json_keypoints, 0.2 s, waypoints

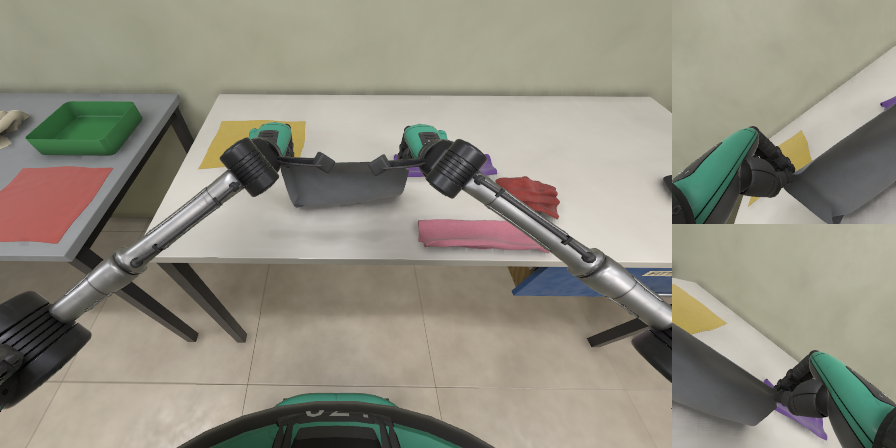R 576 -148 967, 42 0 -91, 91 1 42, 0, tips 17 47 124, 23 54 127, 6 47 126, -12 46 122, -28 49 109. L 579 105 970, 42 0 -91, -91 -1 -42, 0, tips 15 -41 125, 22 -50 125, 5 -47 126, -12 -47 122, -27 -49 109. Base. Head 0 49. Camera 104 0 1359, 61 0 -79, 0 -100 0
{"right": {"points": [526.0, -148.6, 1076.1, 567.1, -148.5, 962.9, 585.3, -148.3, 971.3], "thumb": [17.3, 46.7, 124.1], "index": [23.2, 53.8, 126.7], "middle": [5.9, 46.8, 125.9], "ring": [-12.2, 46.4, 121.9], "little": [-27.9, 49.0, 109.0]}, "left": {"points": [527.6, 104.8, 1078.7, 569.5, 104.7, 965.9, 587.7, 104.9, 974.4], "thumb": [14.8, -41.2, 124.7], "index": [21.9, -49.7, 125.5], "middle": [5.4, -47.5, 126.1], "ring": [-12.1, -46.8, 122.0], "little": [-27.0, -49.1, 109.2]}, "base": [0.0, 0.0, 0.000], "head": [0.001, 0.850]}

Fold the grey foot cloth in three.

{"right": {"points": [520.5, -148.5, 1070.8, 561.4, -148.5, 957.5, 579.6, -148.3, 965.9], "thumb": [20.7, 83.4, 102.4], "index": [17.9, 25.9, 112.9], "middle": [4.7, 35.8, 119.3], "little": [-27.9, 48.9, 109.0]}, "left": {"points": [521.3, 104.6, 1073.1, 563.0, 104.5, 960.1, 581.1, 104.8, 968.6], "thumb": [20.2, -80.1, 101.8], "index": [17.7, -26.0, 113.5], "middle": [4.9, -35.5, 119.1], "ring": [-12.0, -47.6, 122.0]}}
